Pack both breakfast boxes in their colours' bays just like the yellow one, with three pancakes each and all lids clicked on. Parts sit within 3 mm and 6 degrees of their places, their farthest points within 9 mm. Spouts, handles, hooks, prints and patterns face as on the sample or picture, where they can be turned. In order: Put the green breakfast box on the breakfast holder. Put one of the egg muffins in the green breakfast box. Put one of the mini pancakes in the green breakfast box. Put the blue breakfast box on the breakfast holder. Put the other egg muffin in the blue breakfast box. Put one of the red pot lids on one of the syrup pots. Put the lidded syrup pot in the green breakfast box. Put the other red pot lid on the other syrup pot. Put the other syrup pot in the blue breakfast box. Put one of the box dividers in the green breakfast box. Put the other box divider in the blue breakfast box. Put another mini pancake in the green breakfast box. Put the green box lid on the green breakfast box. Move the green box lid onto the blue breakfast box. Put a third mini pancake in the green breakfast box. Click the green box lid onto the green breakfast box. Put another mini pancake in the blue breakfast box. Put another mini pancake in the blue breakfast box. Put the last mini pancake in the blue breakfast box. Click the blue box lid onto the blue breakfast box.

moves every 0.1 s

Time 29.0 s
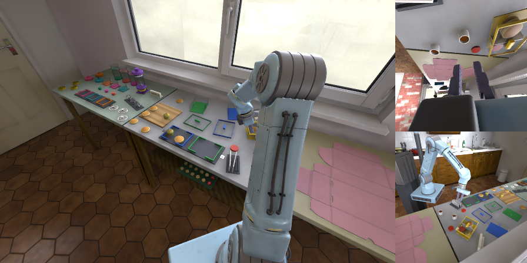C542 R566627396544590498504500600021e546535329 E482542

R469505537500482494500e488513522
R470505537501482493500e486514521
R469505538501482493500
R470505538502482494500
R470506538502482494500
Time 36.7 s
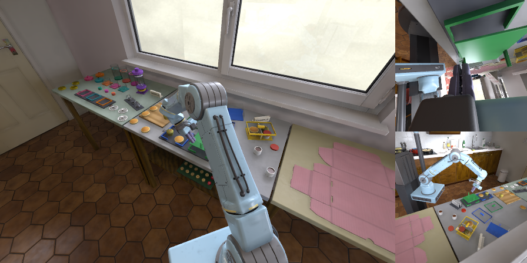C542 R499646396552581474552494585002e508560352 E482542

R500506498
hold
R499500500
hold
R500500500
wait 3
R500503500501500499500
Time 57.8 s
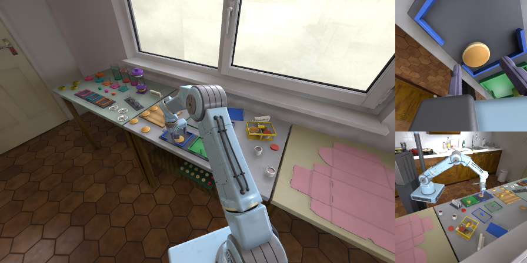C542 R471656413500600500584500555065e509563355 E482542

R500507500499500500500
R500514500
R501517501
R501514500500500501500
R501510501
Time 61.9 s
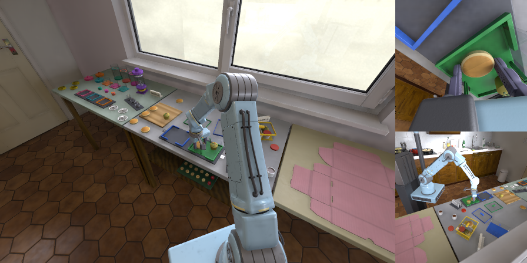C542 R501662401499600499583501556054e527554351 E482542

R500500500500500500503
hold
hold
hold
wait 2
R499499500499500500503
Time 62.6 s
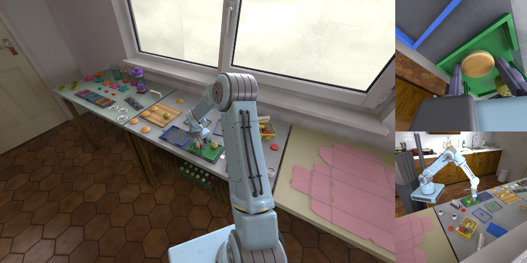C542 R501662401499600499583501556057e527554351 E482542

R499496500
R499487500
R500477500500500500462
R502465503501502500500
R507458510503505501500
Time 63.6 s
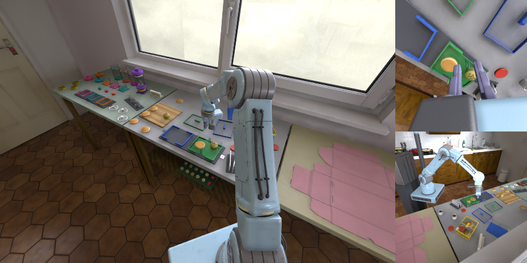C542 R517641422495599511594501534022e536549348 E482542

R536500544507513502500
R534500543507513502500
R534500543507513501500
R534500544507513501500
R535500544507512501500
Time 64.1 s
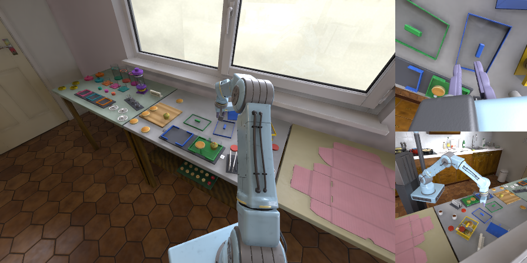C542 R536641445497597524599501511022e542560357 E482542

R535501544508512500500
R534504542508513500500
R531508542507513500500
R527513538506511499500
R516516527505508499500
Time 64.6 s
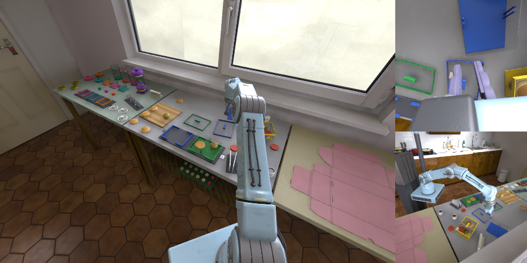C542 R553645467504593535599500490022e546579368 E482542

R508516515503504499500
R502510507
R500504503501501500500
hold
hold
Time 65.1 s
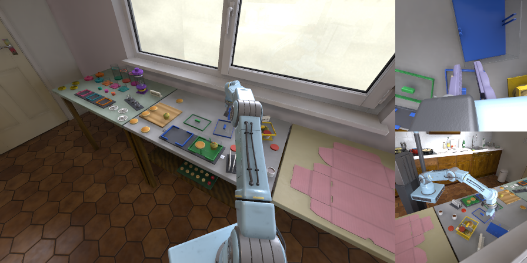C542 R554649470505593537599500487022e546585371 E482542

R500501500
hold
R500501500
R500506502
R500511504
R501516506500499500500
R501516506
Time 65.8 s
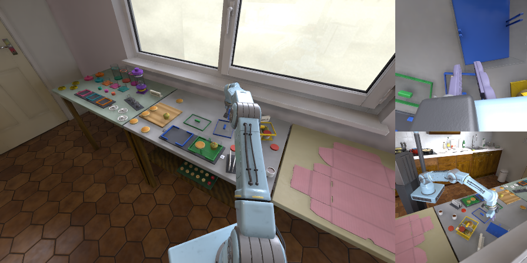C542 R554653471505593537599500487022e546590373 E482542

R501516506
R501513505
R502508503
R503504501
hold
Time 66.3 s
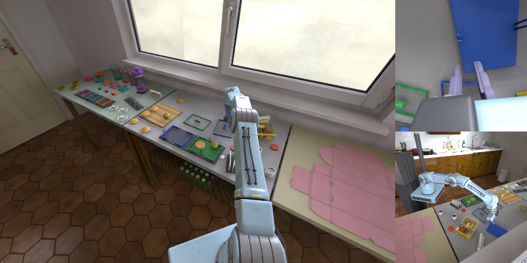C542 R555659473505593537599500487022e546596375 E482542

R501500500
R500500500500500500478
hold
hold
hold
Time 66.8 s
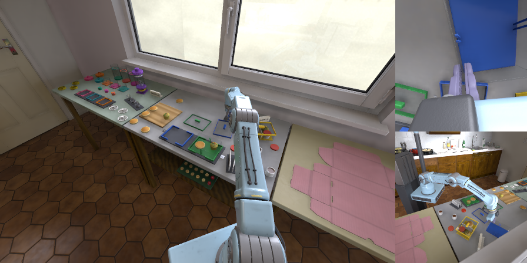C542 R555659473505593537599500487002e547596375 E482542

hold
hold
hold
hold
R500488500500498500500
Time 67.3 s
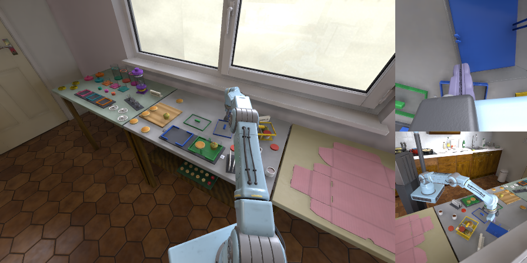C542 R555659473505593537599500487002e547596375 E482542

R498476499500496499500
R490464492501491499500
R480462483501487499500
R472468474501485499500
R466481469500485499500e500452477
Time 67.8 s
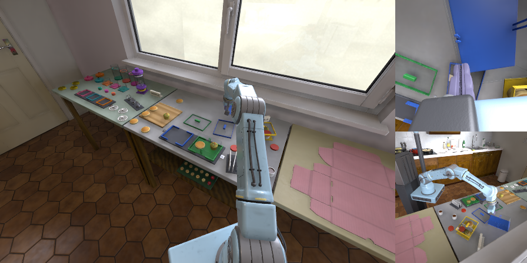C542 R548643467499592539600499506002e546578368 E482542

R461490465500484499500e499457476
R460495463501484500500
R459499463501484500500
R459500463500484499500
R459499462500484499500
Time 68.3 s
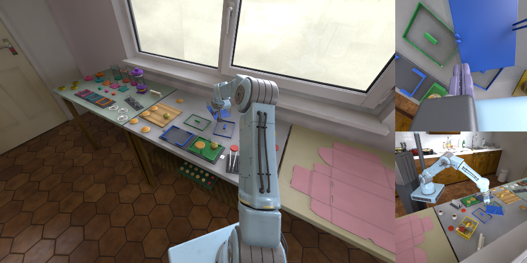C542 R526640447489592538594497535002e544558356 E482542

R459500462501484500500
R459500462501484500500
R458500462501484499500
R458499462501484499500
R458500462501484500500
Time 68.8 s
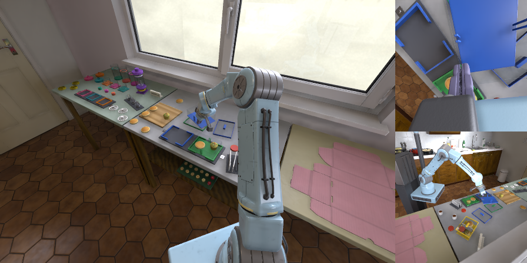C542 R503641426479591535579495561002e540548347 E482542

R459502463500483500500
R458505464500483500500
R458512470501484500500
R462519477501486500500
R473521488501490500500
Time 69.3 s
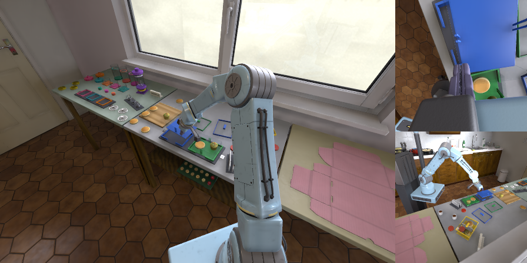C542 R481646409470591528557494582002e533547346 E482542

R486517498501494500500
R495512502
R498506502
hold
hold
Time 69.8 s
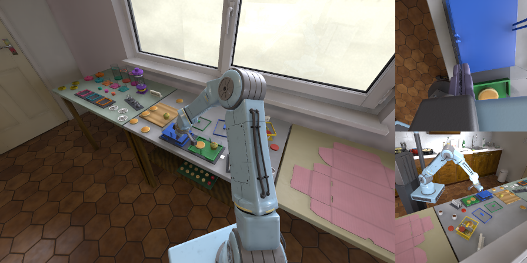C542 R477651409469591527553493585002e531551349 E482542

hold
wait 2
R501500500500500501500
R501502499
R501508499
R500511499
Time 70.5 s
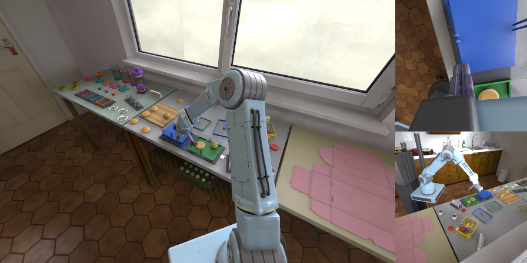C542 R477653409468591527553494585002e531551350 E482542

R502508499
R503503498
R502501499499500498500
R500501500498500496500
R499501499498500497500
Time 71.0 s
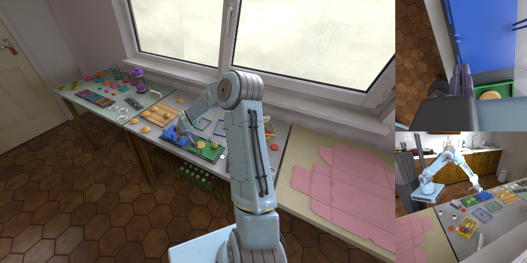C542 R478655409470592525553494585002e530552350 E482542

R499500498
R499500498497500501500
R500501499495500503500
R501503500495500503500
R501506500498500501500
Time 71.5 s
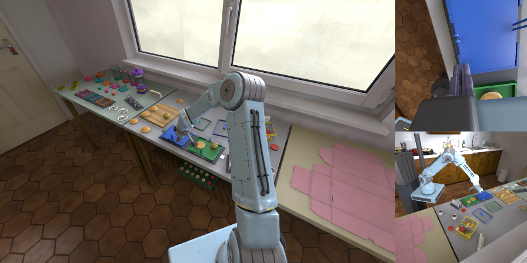C542 R477655408468593520552500585002e533554352 E482542

R500507500
hold
hold
R500500500500500500510
R500500500500500500509
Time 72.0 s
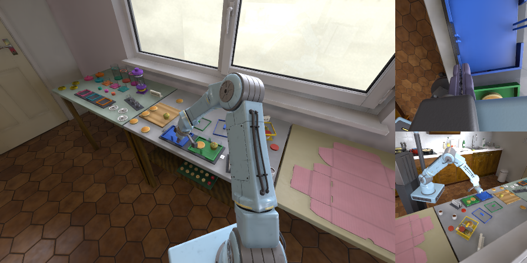C542 R477657409468593520552500585006e532555353 E482542

hold
hold
hold
R500498498
R499495496
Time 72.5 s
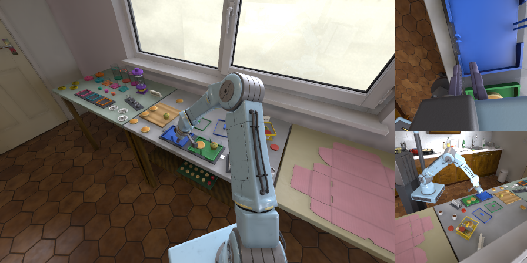C542 R477657408468593520552500585015e532555353 E482542

R499487497
R499479500499498499537
R497475507498490495500
R494478513497481490500
R492486520497476486500
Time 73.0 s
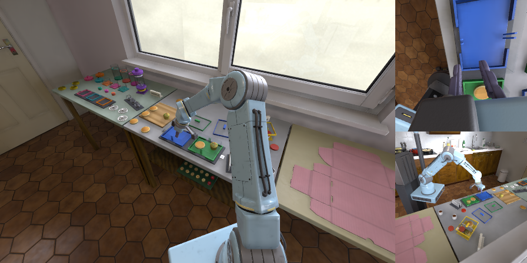C542 R476647410473595513540499592037e532553352 E482542

R490492524498473485500
R490497527499473485500
R490498528501473484500
R489499528503473484500
R489500528504473485500
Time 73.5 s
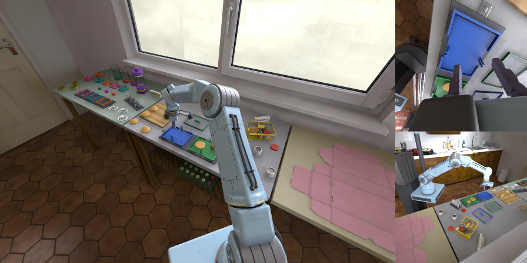C542 R471644425497600506490494599052e518567360 E482542

R489500530506472486500
R489500530508472486500
R489500530509473487500
R489501531510473488500
R489502532511473490500
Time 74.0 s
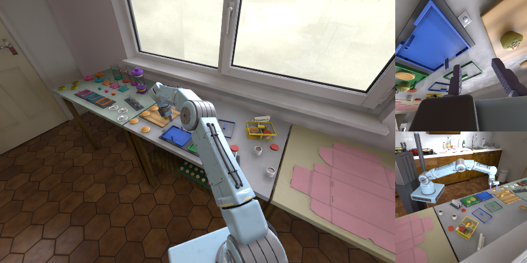C542 R465644441516596523441491580052e502582363 E482542

R488503532513473491500
R489505532514473492500
R489508531514473493500
R492511529514474495500
R493514526514475497500
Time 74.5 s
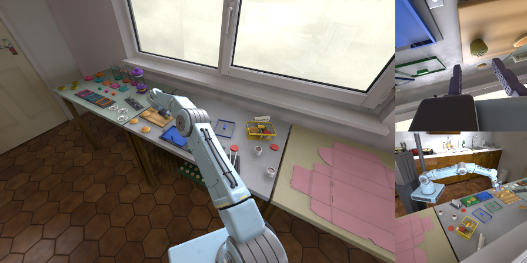C542 R459648458511585552409488539052e499590365 E482542

R496514520511482499500
R498513513507489500500
R500508507503495500500
R500503503
hold
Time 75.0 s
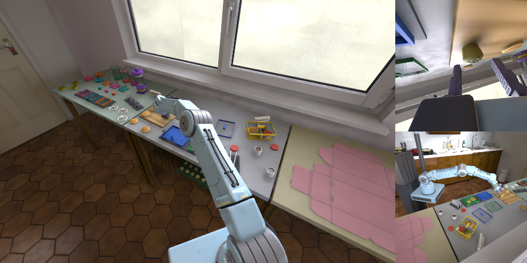C542 R458653464501578562403486519052e501593367 E482542

hold
hold
R500506505500499501500
R500511510
R500515512500499500500
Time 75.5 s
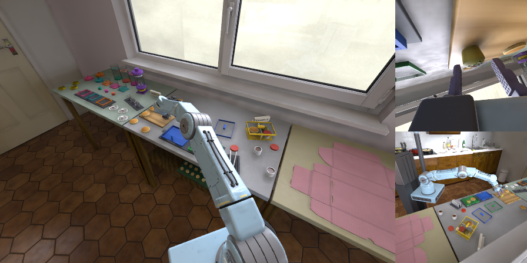C542 R458656467500578562403485519052e501596368 E482542

R498513510
R497508507
R496503503
hold
hold
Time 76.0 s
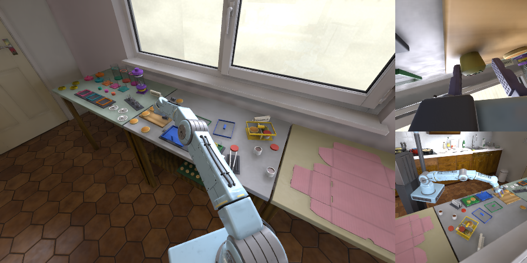C542 R457659469500578563403485518052e498605369 E482542

R501500501500500500484
hold
R500500500
hold
hold
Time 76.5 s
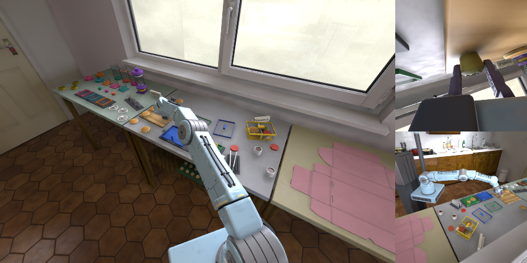C542 R457659469500578563403485518038e498605369 E482542

hold
hold
R500489500
R503479499501501500500
R513473494501503500500
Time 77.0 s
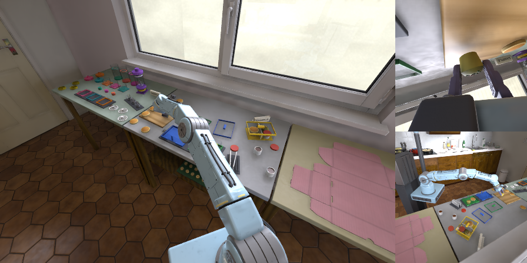C542 R458653469501577563403485519037e499602369 E482542

R525475488500505500500e524454497
R536480483499507500500
R542488479499507500500
R546495478500507500500
R548498477500507500500
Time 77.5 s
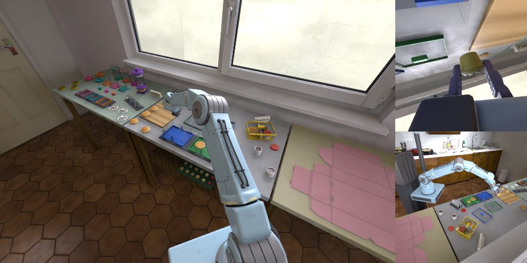C542 R479646459508577563406485530037e513576364 E482542

R548500476499507500500
R549501476499508500500
R550501476499508500500
R549501476499507500500
R549500476500507500500e519477485
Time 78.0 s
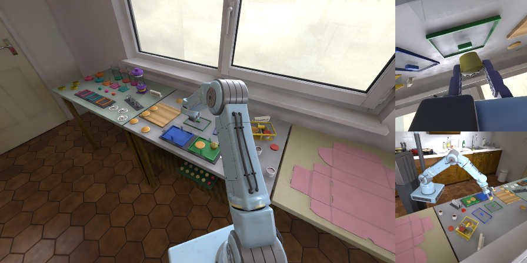C542 R506646446516578560411485543037e523560356 E482542

R547500476500507500500
R548500476499508500500
R548499476499508500500
R549500476500507499500
R549500476500507499500
